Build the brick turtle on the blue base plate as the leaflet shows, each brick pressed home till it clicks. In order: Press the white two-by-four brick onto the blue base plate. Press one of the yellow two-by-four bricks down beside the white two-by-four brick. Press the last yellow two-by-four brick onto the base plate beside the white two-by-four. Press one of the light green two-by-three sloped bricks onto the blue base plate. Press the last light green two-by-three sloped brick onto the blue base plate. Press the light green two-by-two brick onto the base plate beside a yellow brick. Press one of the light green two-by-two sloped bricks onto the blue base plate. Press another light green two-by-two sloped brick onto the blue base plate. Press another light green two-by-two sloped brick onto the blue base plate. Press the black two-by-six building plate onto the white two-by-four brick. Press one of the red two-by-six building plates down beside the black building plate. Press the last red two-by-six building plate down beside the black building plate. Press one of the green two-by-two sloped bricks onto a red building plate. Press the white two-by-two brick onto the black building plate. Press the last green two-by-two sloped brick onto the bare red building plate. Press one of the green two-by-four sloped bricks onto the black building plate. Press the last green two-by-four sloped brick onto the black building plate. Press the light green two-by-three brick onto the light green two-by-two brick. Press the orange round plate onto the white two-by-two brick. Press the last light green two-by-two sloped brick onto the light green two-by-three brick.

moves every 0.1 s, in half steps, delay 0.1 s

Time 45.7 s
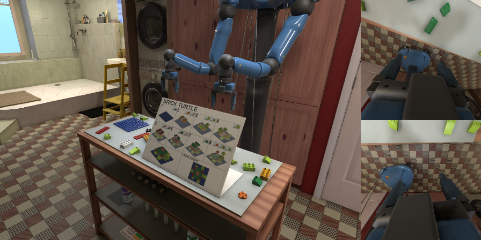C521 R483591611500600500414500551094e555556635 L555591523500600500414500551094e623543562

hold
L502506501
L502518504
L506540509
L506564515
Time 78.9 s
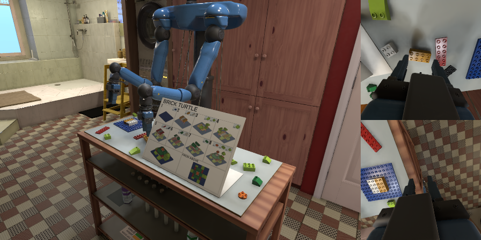C521 R384611610484598489431497572035e452590657 L455627522500600500459500591063e517582571

hold
hold
hold
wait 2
L501506503500498500500
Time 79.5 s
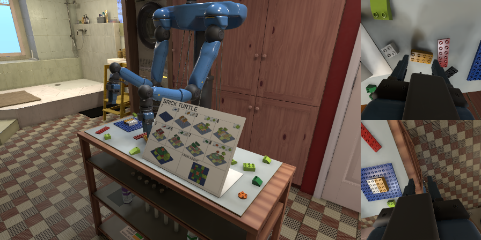C521 R384611610484598489431497572035e452590657 L456628522500600500459500591063e517582571

L501512503
L501516503
L500516500
L500514500
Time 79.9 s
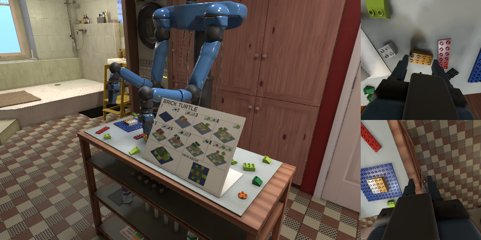C521 R384611610484598489431497572035e452590657 L456631522500600500458500591063e518582571

L500508500
hold
L500500500
L500500500500500500483
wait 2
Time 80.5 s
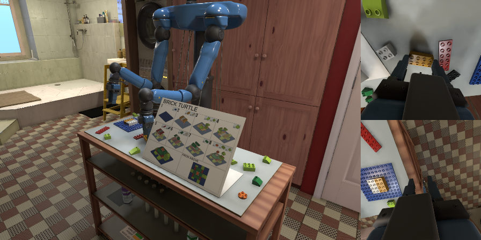C521 R384611610484598489431497572035e452590657 L456632522500600500458500591063e518582572

hold
hold
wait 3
L500494500
L499486502
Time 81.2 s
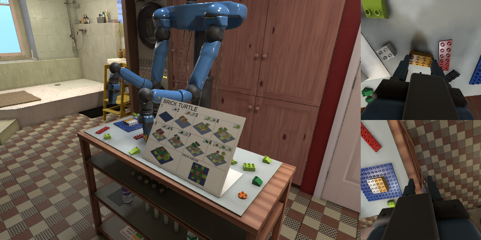C521 R384611610484598489431497572035e452590657 L456632522500600500458500591057e518582572

L496476507500504500500
L493470514500510500500
L485466530500522500500
L476466548500534500500
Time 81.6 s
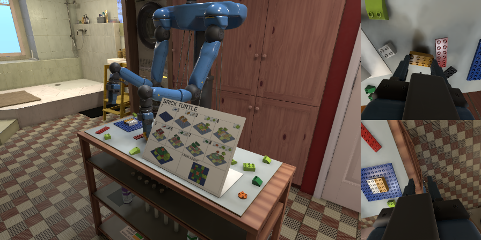C521 R384611610484598489431497572035e452590657 L455628523500600500461500592057e517582572

L463470569500550500500
L454478584500562500500
L446486600500572500500
L441492609500580500500
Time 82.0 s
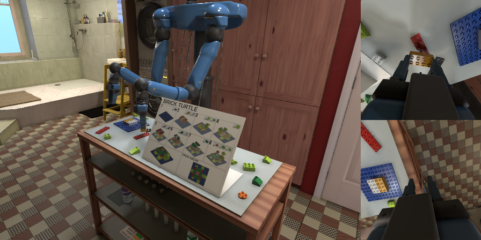C521 R384611610484598489431497572035e452590657 L447621538500600499496501600057e514582577

L443498606500578500500
L450502596503570499500
L459504578503556499500
L468506560502544501500
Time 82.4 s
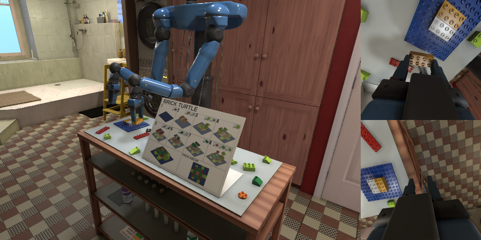C521 R384611610484598489431497572035e452590657 L435621561500600500552500585057e509581584

L479508538501530503500
L488510523499516502500
L495506511500506500500
L499504502
